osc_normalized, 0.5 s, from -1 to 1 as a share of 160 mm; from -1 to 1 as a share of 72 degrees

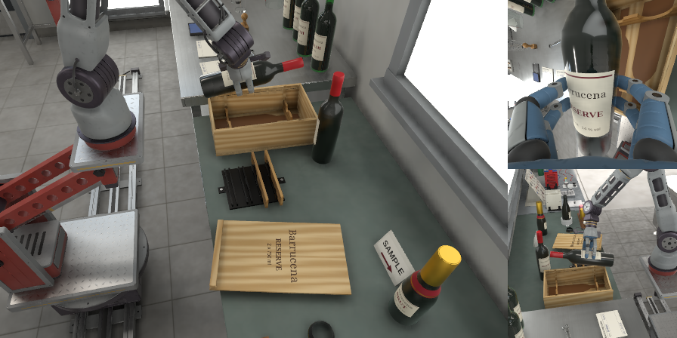R 698 21 244, 18 62 -76, 8 -78 -62, 65, tips 18 -40 146, 18 41 146, -18 41 146, -18 -40 146. Base. Camera 537 -917 835, 14 67 -73, 98 -20 1

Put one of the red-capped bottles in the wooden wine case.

[0.144, 0.334, -0.442, -0.116, 0.132, 0.016, 0.21, 0.000, 0.000, 0.000, 0.000, 0.000, 0.000, 0.000, 0.000, 0.000, 0.000, 0.000, 0.000, 0.000, 0.000, 0.000]
